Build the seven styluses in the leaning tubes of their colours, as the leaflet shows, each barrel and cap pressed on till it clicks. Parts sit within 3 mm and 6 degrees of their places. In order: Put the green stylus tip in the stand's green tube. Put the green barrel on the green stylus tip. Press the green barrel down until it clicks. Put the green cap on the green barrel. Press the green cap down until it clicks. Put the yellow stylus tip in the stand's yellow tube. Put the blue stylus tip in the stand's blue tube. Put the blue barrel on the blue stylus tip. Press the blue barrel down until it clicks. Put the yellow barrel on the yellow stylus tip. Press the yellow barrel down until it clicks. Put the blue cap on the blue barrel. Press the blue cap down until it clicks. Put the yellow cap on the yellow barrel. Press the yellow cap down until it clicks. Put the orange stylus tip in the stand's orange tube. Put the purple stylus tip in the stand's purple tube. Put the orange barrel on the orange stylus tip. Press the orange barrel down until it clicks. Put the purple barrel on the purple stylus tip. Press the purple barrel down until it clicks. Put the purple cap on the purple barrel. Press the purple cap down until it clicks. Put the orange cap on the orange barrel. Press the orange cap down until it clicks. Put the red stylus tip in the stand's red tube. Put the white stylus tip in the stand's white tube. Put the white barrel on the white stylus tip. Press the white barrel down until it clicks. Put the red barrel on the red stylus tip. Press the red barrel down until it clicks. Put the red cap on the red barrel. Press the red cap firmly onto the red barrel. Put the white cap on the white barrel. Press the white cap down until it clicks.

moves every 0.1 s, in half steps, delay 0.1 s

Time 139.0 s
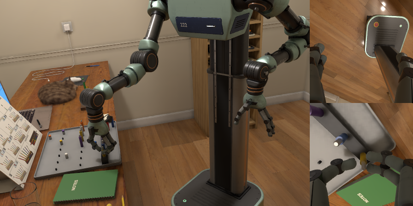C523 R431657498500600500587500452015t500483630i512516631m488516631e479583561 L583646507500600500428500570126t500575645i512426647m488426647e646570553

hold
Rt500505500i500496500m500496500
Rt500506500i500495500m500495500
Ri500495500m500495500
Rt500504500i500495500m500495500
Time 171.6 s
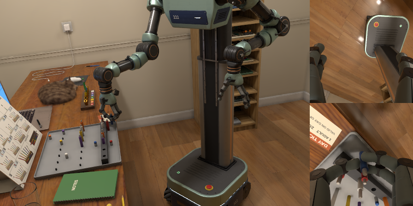C523 R429655572500600500587500451001t500490629i512508630m488509631e480590633 L579646572500600500428500570126t500575645i512426647m488426647e642570618

R443442553498496499500t500503498m500496498
R432446568495496497500
R430452576495496497500t500504498
R433454582495496497500
R437456583496496499500
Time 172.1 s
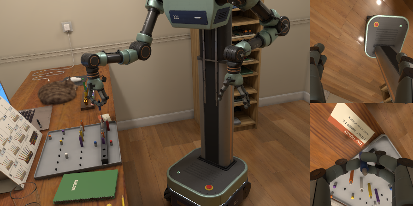C523 R412641588501600496589497454000t500491629i512507630m488508630e469591644 L579646572500600500428500570126t500575645i512426647m488426647e642570617

R440458584496496499500
R443460588495496497500
R445462589495496497500
R446464591496496499500
R446464595496496499500
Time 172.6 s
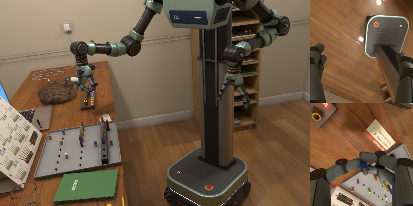C523 R396631611503600492590493457000t500491629i512507630m488508630e455587665 L579646573500600500428500570126t500575645i512426647m488426647e642570617

R451466596495496497500
R455468595495496497500
R455470597494496499500
R458472600494496499500
R461476604496496499500
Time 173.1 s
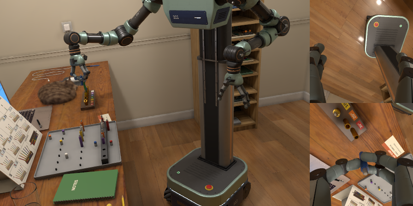C523 R382623637505599487592490461000t500491629i512507630m488508630e444576688 L579646573500600500428500570126t500575645i512426647m488426647e642570617

R465478603496496499500
R469484604496496499500
R473490605496496499500
R480502607496498499500
R489518603496498499500
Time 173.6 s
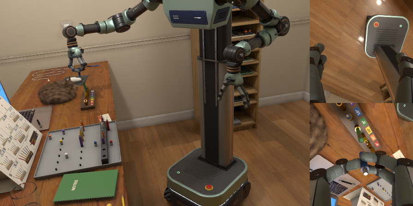C523 R373619666507598483593487465000t500491629i512507630m488508630e441560708 L579646573500600500428500570126t500575645i512426647m488426647e642570617

R500540586496496499500
R509554557
R513554528498498500500
R510544508
R506524499
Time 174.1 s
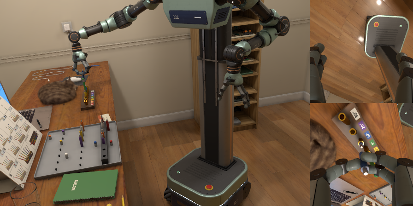C523 R374631682508598480594485468000t500491629i512507630m488508630e443556715 L579646573500600500428500570126t500575645i512426647m488426647e642570617

R503504497500500500500
hold
R502498500
hold
hold
